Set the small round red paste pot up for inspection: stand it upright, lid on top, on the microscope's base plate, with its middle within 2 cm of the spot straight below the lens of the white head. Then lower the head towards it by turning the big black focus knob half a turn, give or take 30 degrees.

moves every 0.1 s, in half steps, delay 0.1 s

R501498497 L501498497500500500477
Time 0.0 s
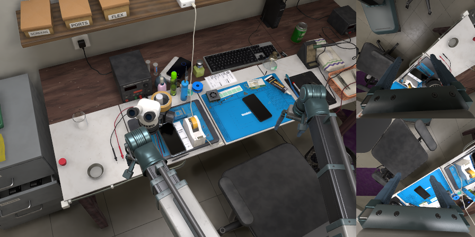C559 R622758392500600501405500532080e622695366 L481758344500600499405500532080e495695323

R501498497504500498500 L492498501504498498500
R503496497509498496500 L476496505508496499500
R504494494516498496500 L457496511514492497500
R504492494521496493500 L442494517517490495500
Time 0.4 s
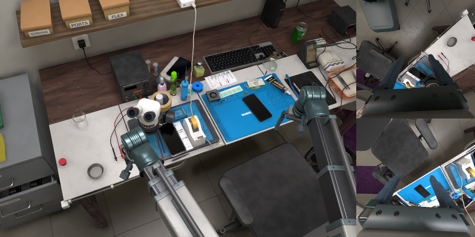C559 R622758392502600507405500532080e621695362 L476758345501600504404500529057e490695322

R507490495527496491500 L426492524524486495500
R507484495531496492500 L411488530530482494500
R508480494535496490500 L399482533533482495500
R508474494535494490500 L397478534533482495500
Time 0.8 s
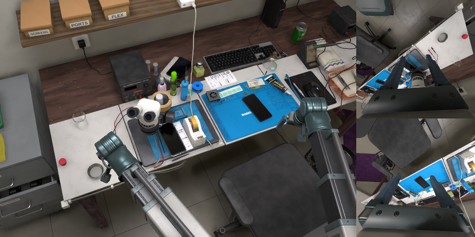C559 R623755391508596528404500529080e619695348 L458756352504597524402500517057e473695319

R510468494537494489500 L397474534531480496500
R510462494537494491500 L399470533532480498500
R508458494536494492500 L401468532532482500500
R509454496536494492500 L403464531532482500500
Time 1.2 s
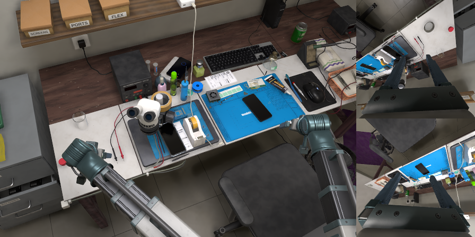C559 R625748391513584552403500524080e618695333 L436751359502589546400500504057e455695315

R509450496537496491500 L402462534530480500500
R511444495536496492500 L400462535527480502500
R511442495536494492500 L400466535523482504500
R511436495536494494500 L398468535520482502500
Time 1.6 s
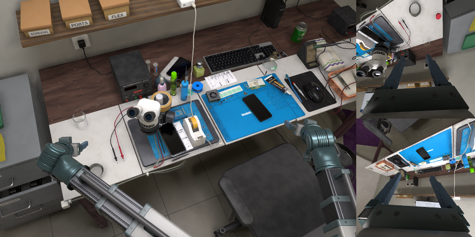C559 R626737390515567572402500520080e618695319 L415744367494578563400500490057e440695315

R509432496538494493500 L397472534517480504500
R508428494538496493500 L397474534514480503500
R511428495536496494500 L403478533512480504500
R511430495534496494500 L407480532510482503500
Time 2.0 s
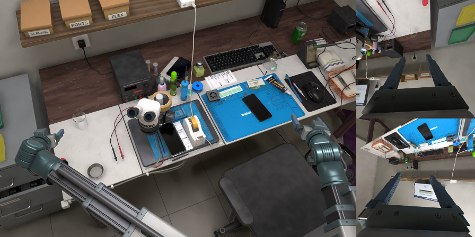C559 R628723389515545588401500517080e619695309 L392740375483570569403500476057e425695319

R509438496529496497500 L421484528508484503500
R507450497524496496500 L436488522505488502500
R507462497516498498500 L456492514503492501500
R506474498510498498500 L473494507501494502500
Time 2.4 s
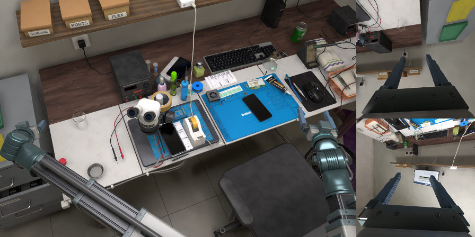C559 R629713389514529595401500514080e621695304 L378738380477568570405501468057e415695324

R503484497506498500500 L486494503
hold
hold
hold
hold
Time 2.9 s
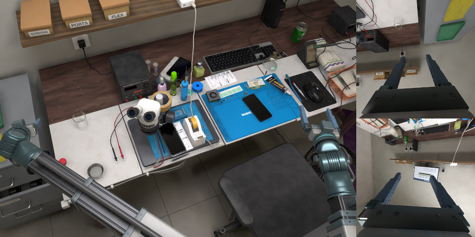C559 R629712389513526596401500513080e621695304 L376738381475567570406500466057e414695325

hold
R503498497
hold
hold
R504496498
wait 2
R503500497 L501498497
R501506497e497508499 L501504497e500508500
R501512497e498516501 L504512498e500516500
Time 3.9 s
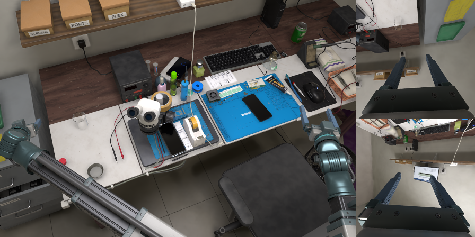C559 R629712389513526596401500513080e621696303 L376738381475568569406500466057e414696325

R501520497e498524501 L504520498e500524500
R503528497e498530501 L502526499e500530500
R504534498e498538501 L501532497e500538500
R502540499e499540503 L501538497e498540501
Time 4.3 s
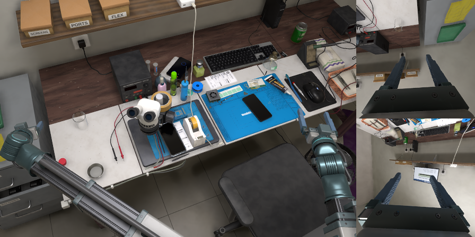C559 R629718389513526596401500513080e621702303 L376744381475568569406500466057e414702325

R502548499e499544503 L501546497e499544503
R501554497e499546503 L501552497e498546505
R503554497e498546501 L502552499e498546505
R503550497e498544501 L504548498e499544503
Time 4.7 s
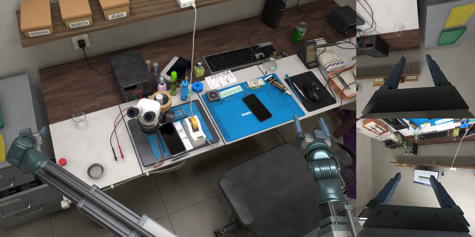C559 R629729389513527595401500513080e621712304 L376755381475569568406500466057e414712326

R504548498e498544501 L503548497e501544502
R502548499e498544501 L501548497e499544503
R501548497e498544501 L501548497e499544503
R501548497e498546501 L502548499e498546501
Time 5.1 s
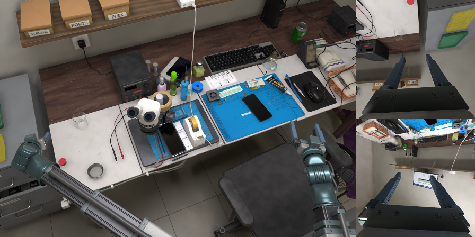C559 R629739389513527595401500513080e621721304 L376765381475569568406500466057e414721326

R503546497e498546501 L502546499e500546500
R504546498e498546501 L501546497e500546500
R502548499e498544501 L501548497e500544500
R501548497e498546501 L501548497e499546503
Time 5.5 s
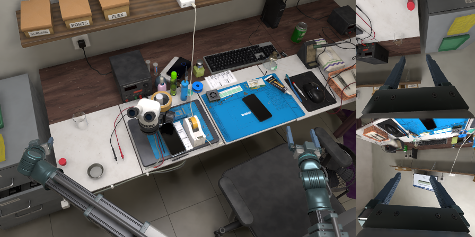C559 R629749389513527595401500513080e621731304 L376775381475569568406500466057e414731326

R501550497e498546501 L502548499e499546503
R501550497e498546501 L502548499e501546502
R502550499e498544501 L504548498e499544503
R502548499e498546501 L501550497e499546503
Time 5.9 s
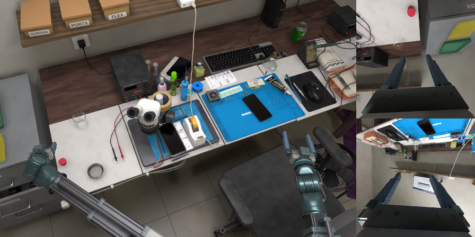C559 R629759389513528595401500513080e621742304 L376785381475569568406500466057e414742326

R503546497e500544500 L501546497e500544500
R503546497e499544498 L501546497e500544500
R501546497e498546501 L501546497e500546500
R502546499e498544501 L501546497e500544500
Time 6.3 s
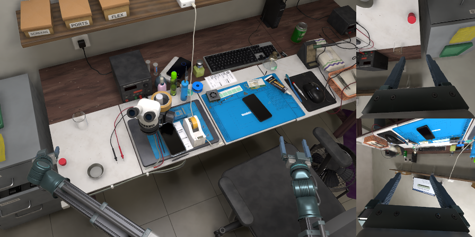C559 R629768389513527595401500513080e621749304 L376794381475569568406500466057e414749326

R502550499e499546503 L502550499e499546503
R502548499e498544501 L502548499e499544503
R501548497e498544501 L502548499e499544503
R501546497e498546501 L501546497e500546500
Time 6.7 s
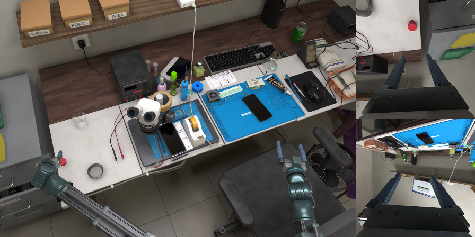C559 R629779389513527595401500513080e621761304 L376805381475569568406500466057e413761326

R503546497e498546501 L501546497e500546500
R502548499e498546501 L501548497e500546500
R502550499e498546501 L502548499e499546503
R502548499e498546501 L502548499e501546502
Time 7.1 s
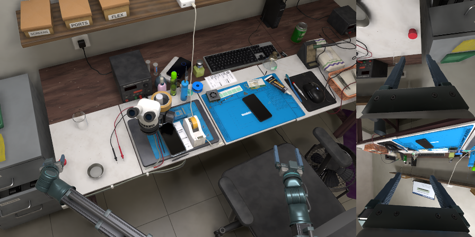C559 R629789389513527595401500513080e621772304 L376815381475569568406500466057e413772326

R503548497e500544500 L502548499e501544502
R501546497e498544501 L501546497e500544500
R501542497e497546499 L501542497e501546497
R502536499e497544499 L501534497e502544495
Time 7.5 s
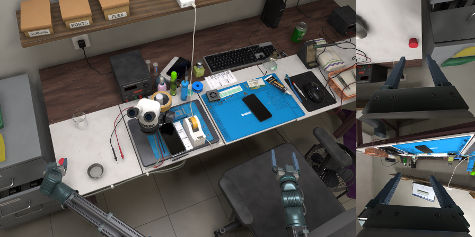C559 R629798389513527596401500513080e621782303 L376825381475568569406500466057e414782326

R502528499e499534498 L502526499e503534497
R502518499e498524501 L502518499e502524499
R501510497e497512499 L502508499e500512500
Le500506500
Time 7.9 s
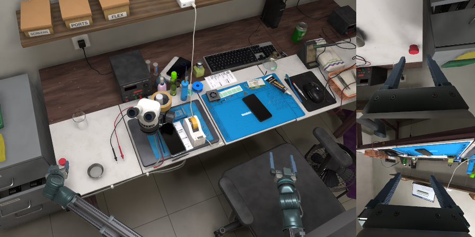C559 R629803389513526596401500513080e621787303 L376830381475567569406500466057e414787325

hold
L501496497
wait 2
L499496509
L498496520
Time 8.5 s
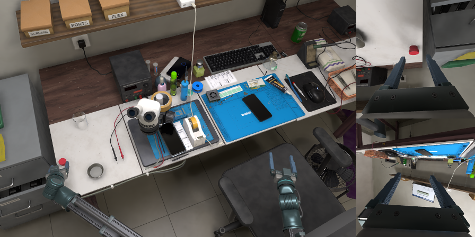C559 R629804388513526596401500513080e621787303 L376830381475568569406500466057e414787326

L497498529
L495496530500498500500
L495496526
L498496516
